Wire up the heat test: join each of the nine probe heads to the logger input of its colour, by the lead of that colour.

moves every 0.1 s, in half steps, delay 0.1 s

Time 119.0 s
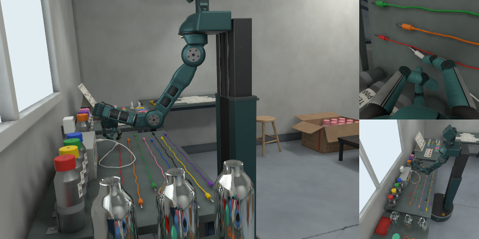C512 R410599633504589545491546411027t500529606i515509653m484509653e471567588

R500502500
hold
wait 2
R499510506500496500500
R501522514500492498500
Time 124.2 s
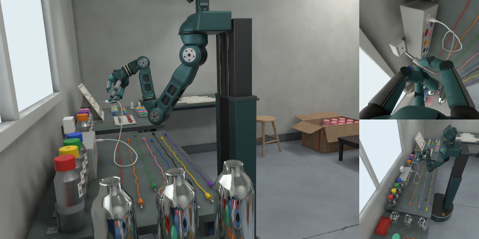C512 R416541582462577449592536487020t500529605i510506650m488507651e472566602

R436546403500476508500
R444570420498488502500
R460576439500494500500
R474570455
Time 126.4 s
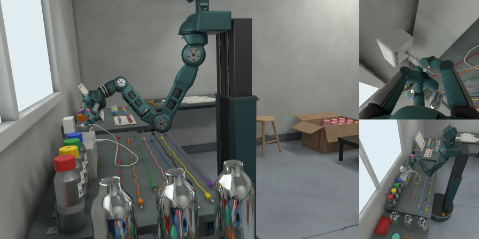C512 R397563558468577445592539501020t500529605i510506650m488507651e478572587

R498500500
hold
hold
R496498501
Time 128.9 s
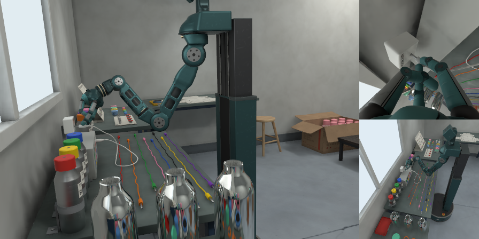C512 R395561557468578446592539501018t500529606i509505656m490506655e476570587

hold
Rm511493495
Rt500500501m511493496
R501500487i499500500m497502500
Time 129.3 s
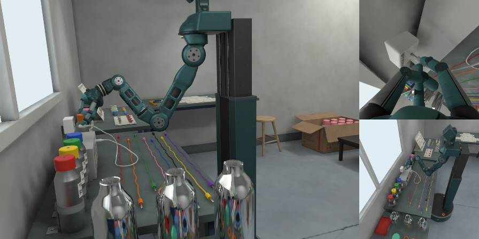C512 R395561557467578446592539501017t500529606i510506656m491505656e476570587

Rm490506500
Ri499500500
Rm491505500
R500502490t500500499m499500500
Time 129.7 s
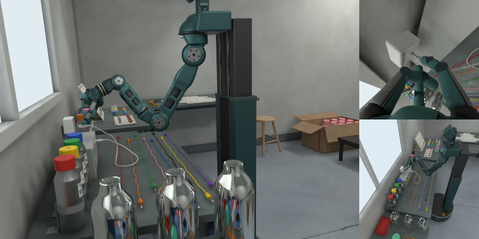C512 R395560557467578446592539501025t500529607i512507657m483510656e476570587

Rt500500498m503498500
Rt500500499
hold
Rt500500501
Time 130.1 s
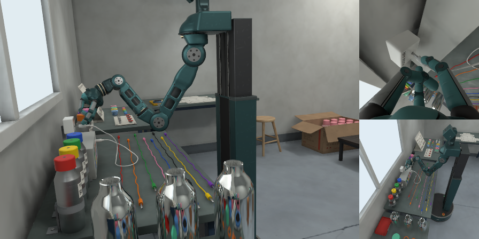C512 R395560557467578446592539501024t500529605i512507657m485509656e476570587

hold
hold
R507504494
R514504497500500500500
R518504496
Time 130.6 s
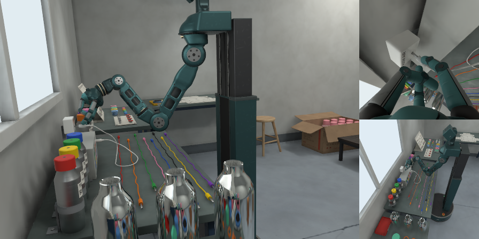C512 R395560557467577446592540501023t500529606i511506657m485508655e477571587

R519502492
R519502492
R516502490
R512502489
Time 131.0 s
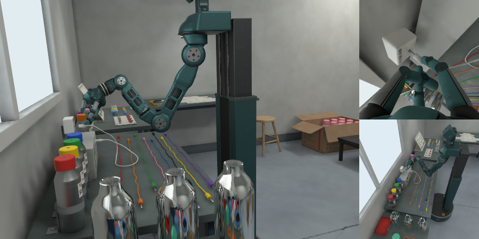C512 R398560557466578447592540500023t500529606i511506657m485508655e478571587

hold
R503502493498500498500
hold
hold
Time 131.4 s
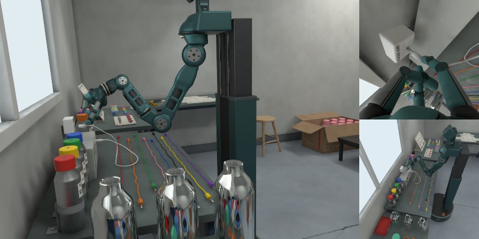C512 R399560557467577446592539500024t500529606i512507657m485508655e479572587

Ri510506499m507496497
Ri495497495m511494494
hold
Ri493496497
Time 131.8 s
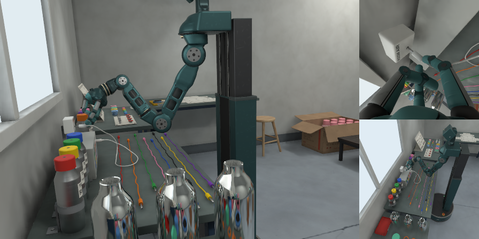C512 R399561556467577446592539500022t500529606i515509656m491505653e479572586

Ri495497497m502499499
hold
Ri496498497
hold
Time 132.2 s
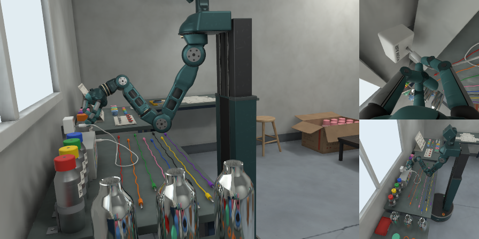C512 R399561556467577446592539500015t500529606i512507654m496502650e479572586

Rt500500499i496498496
hold
Ri496498496
Rt500500501m501499500
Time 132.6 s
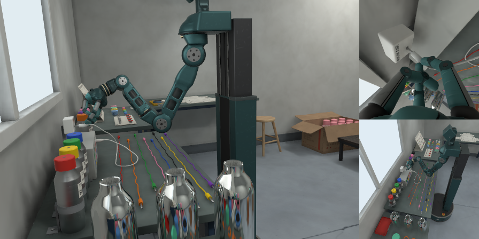C512 R399561556467577446592539500015t500529605i511506651m496502650e479572586

R500500498i496498496
R498502502
R498504509i496498496m502499499
R494506511i496498496
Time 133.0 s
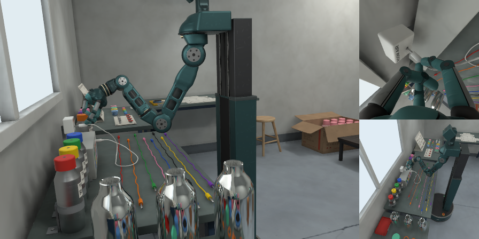C512 R399561557467577446592539500015t500529607i511506649m495503651e479572587

R492506510i496498496m504498497
R491502504
R490500500
R485500497
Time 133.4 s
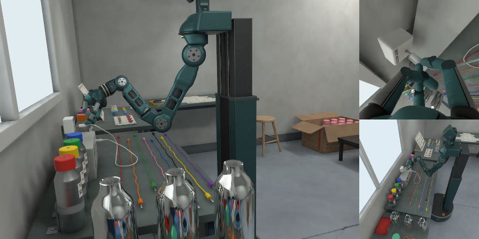C512 R398562558468577445592539500017t500529606i512507648m494504651e479572587

R483500498m503498499
Ri495497496m506497497
R491502498i495497496m510494495
Rm513492492
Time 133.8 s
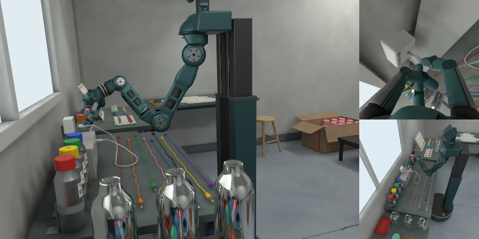C512 R397562558468577445592539500019t500529606i513507648m492504652e478571587

Rm516491490
Rm518490487
R498502500
R501502504
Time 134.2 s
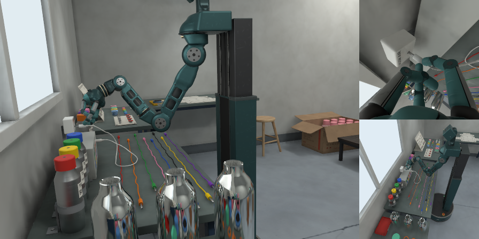C512 R397561558467577445592539500018t500529607i514508648m494503651e478571587

R501502504
hold
Rt500500499m504498497
Rm505497496
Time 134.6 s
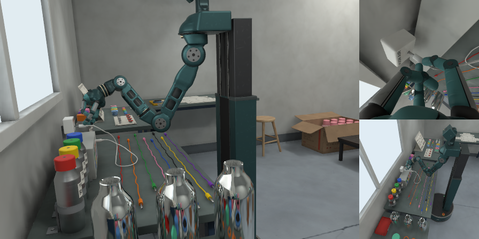C512 R397561558467577445592539500018t500529606i514508648m494503651e478571587

R500502502t500500501m507496494
Rt500500501i495497497m510494492
R500500498i497498497m511493491
R501498496i499499497m512493492
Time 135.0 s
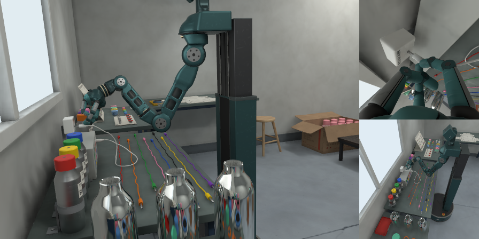C512 R397561557467577445592539500013t500530607i508505644m496503649e478571587

R501494494m512493493
Rt500500499m506496498
Rm499500501
Rm497502502
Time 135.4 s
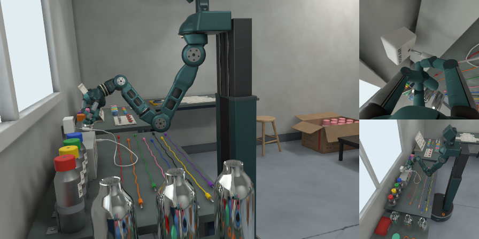C512 R397561557467577446592539500011t500530606i511506644m500500648e478571587

Rm497502502
Rm498501501
Rt500500501
hold
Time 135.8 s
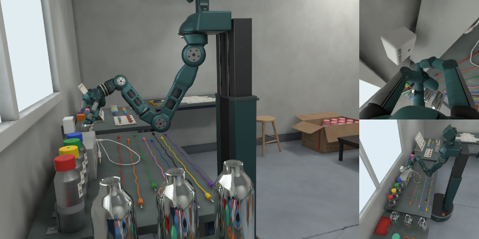C512 R397561557467577446592539500013t500530606i509505643m496502650e478571587

Rm489506503
Rm487507502
hold
Rt500500499
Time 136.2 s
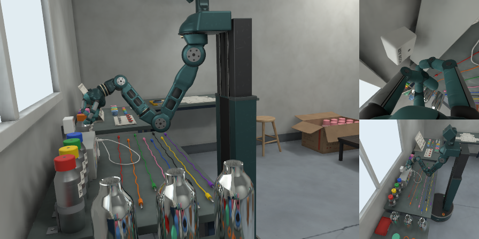C512 R397561556467577446592539500020t500529607i508505642m485508652e478571587

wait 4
Rt500500501
hold
hold
R502502502
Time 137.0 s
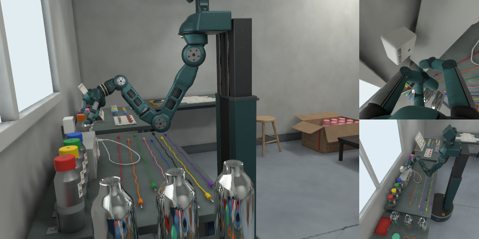C512 R397561556467577446592539500022t500530607i508505642m483510652e478571587

R507504503
R508502500t500500499
R507500496
R507498496
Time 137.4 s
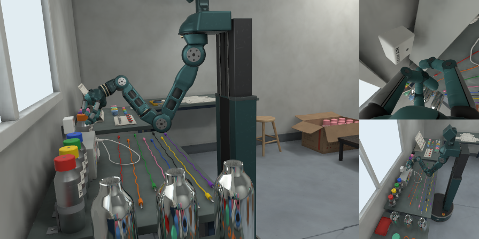C512 R399561557467577446592539500022t500530606i508505642m483510652e479572587

R507498496
hold
Rt500500501
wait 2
R502506498
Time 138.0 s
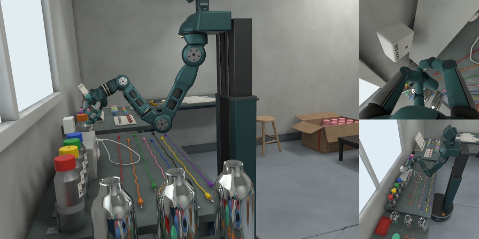C512 R400561556467577446592539500022t500530607i508505642m483510652e479572586

R501510494
R501508496t500500499
hold
hold
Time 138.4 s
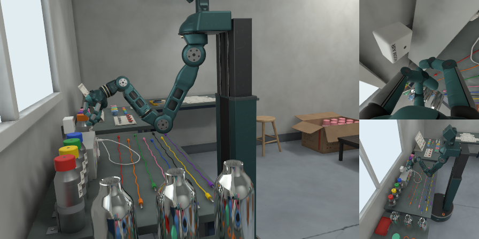C512 R400562555467577446592539500022t500530606i508505642m483510652e480573586

Ri490494501m509495501
Rm513493498
Rt500500501i493496502
Ri501501505
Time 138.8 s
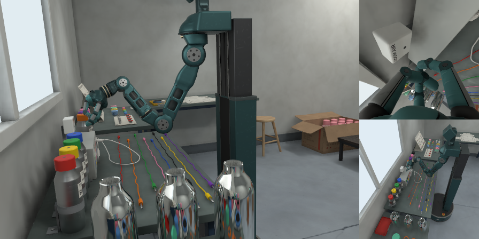C512 R400562555467577446592539500013t500530606i502501644m489506653e480573586

Ri503502505
hold
hold
Rt500500499
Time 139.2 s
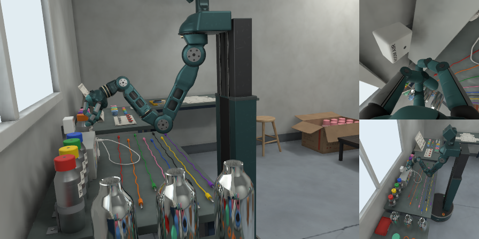C512 R400562555467577446592539500013t500530606i505503650m492505652e480573586

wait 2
R497500507
R496500511
R493500514t500500501
R492500512
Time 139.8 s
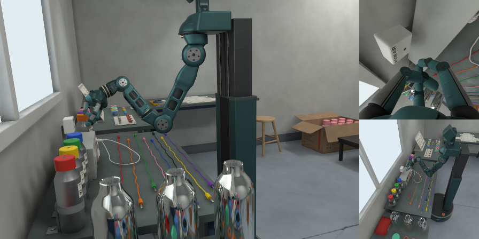C512 R399562557467577446592539500013t500530606i505503650m492505652e480572587

R491498506
R492498502
R491498498
R489498498t500500499
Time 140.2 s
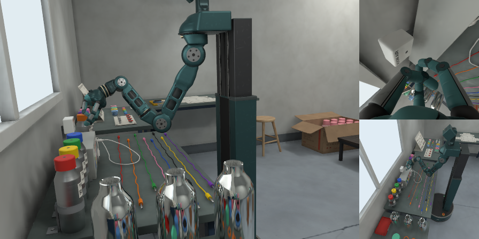C512 R397562558467577446592539500013t500529607i505503650m492505652e479572587

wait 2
R500500500
hold
Rt500500501i510506502m493504500
hold
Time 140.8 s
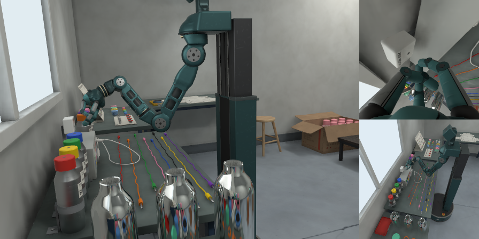C512 R396562558467577446592539500014t500530606i506503650m492505652e478571587

hold
hold
hold
Rt500500499
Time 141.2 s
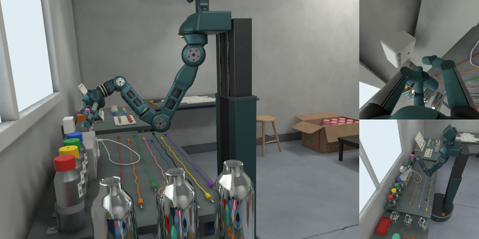C512 R396562558467577446592539500026t500530606i515509652m485509652e478571587

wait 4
R504504499t500500501
R507508496
R505506497
hold
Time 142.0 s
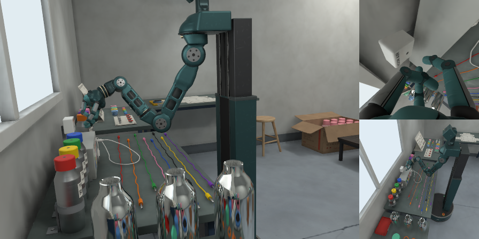C512 R397563557467577446592539500026t500530607i515509652m485509652e479572587

hold
hold
Ri490494499m509495499
Ri489493498m511494498
hold
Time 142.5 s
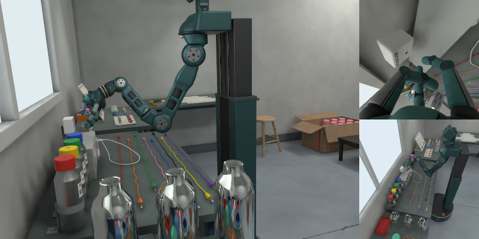C512 R397563557467577446592539500017t500530607i509505652m491505652e479572587

Ri495497498m505497498
hold
hold
hold
Rt500500499
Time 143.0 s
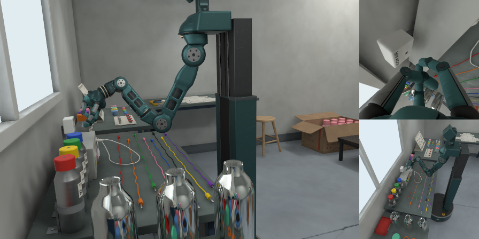C512 R397563557467577446592539500013t500530606i507504652m493504651e479572587

hold
Rt500500499
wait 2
R496500499t500500501
R491500496
R485500495
R480500494
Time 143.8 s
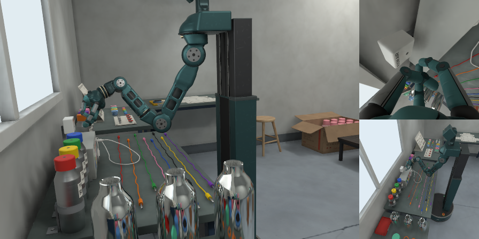C512 R396563557467577446592539500014t500530606i507504652m493504651e478571587

R478498495
R480500494t500500499
R487500497
hold
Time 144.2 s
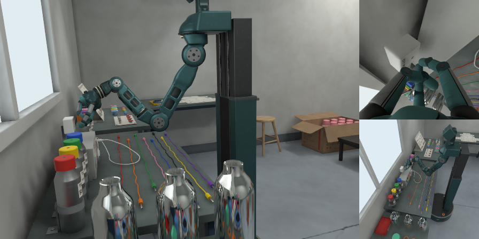C512 R392563556467577446592539500013t500530606i507504652m493504651e475570586

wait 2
R502500500t500500501
hold
R502500500
hold
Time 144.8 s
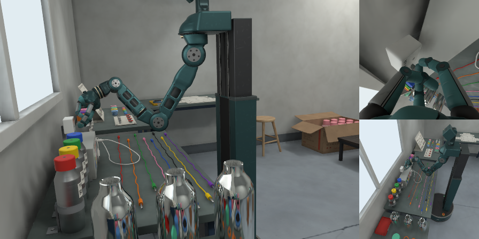C512 R392563556467577446592539500014t500530607i507504652m493504651e475570586

hold
Rt500500499
R502500502
R518494508
R537488519502504498500
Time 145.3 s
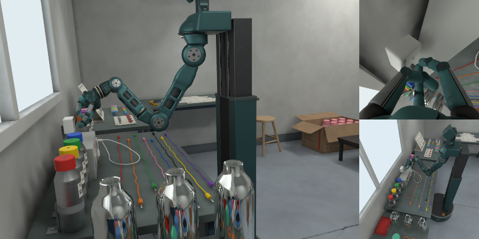C512 R393563557467577446592539500013t500530606i507504652m493504651e476570587

R552486542507512494500
R559490565512522489500t500500501
R557498592512538481500
R553506611513554475500
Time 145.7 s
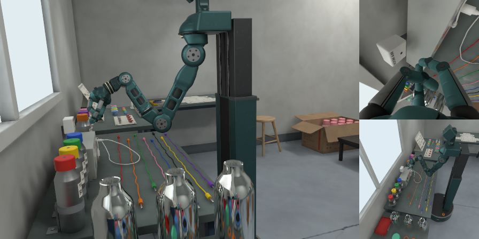C512 R405561570465583456594533487014t500530606i507504652m493504651e480572589

R553512619508564472500
R552516618504570471500
R547524613499572469500t500500499
R537536602497572470500
